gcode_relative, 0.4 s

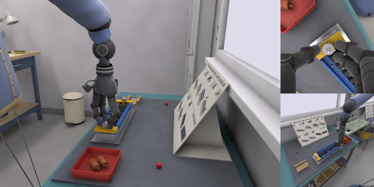R 604 -179 96, 0 0 -100, -58 81 0, 28, tips 0 -26 177, 15 25 178, -15 25 178. Base. Camera 665 -941 442, 8 95 -30, 100 -8 1

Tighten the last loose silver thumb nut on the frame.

G91 G1 X1.6 Y2.3 Z-0.4 A0.1 B0.1 C41.0 S27.8
